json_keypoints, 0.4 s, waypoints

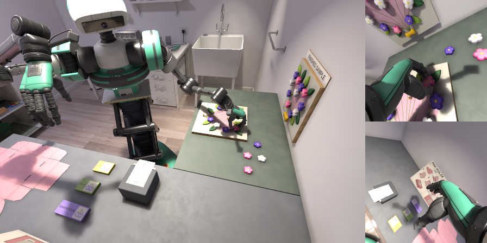R 487 -96 390, 0 0 -100, 100 0 0, 96, tips 15 -12 123, 21 106 124, 4 106 125, -13 107 122, -28 104 102. L 355 562 45, 0 -2 -100, -7 -100 2, 28, tips 16 -25 124, 23 -68 125, 6 -68 125, -10 -43 56, -22 -42 50. Base. Camera 961 198 667, -75 10 -65, 19 98 -7
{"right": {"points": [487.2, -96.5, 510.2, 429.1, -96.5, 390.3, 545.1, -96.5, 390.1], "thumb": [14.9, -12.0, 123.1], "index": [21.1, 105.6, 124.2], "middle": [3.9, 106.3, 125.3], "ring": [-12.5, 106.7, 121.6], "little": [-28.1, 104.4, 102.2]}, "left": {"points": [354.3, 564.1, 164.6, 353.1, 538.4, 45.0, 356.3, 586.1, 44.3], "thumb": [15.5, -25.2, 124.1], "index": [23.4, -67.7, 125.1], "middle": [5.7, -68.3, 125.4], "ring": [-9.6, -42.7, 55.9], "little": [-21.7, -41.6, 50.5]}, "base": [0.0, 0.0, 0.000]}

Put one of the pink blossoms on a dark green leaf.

{"right": {"points": [487.5, -96.6, 510.1, 429.3, -96.6, 390.2, 545.3, -96.6, 390.1]}, "left": {"points": [354.8, 564.0, 162.3, 353.5, 538.8, 42.7, 356.6, 585.4, 41.9], "thumb": [15.5, -24.3, 124.0], "index": [23.5, -67.7, 125.1], "ring": [-9.7, -42.2, 56.1], "little": [-21.4, -41.7, 50.4]}}
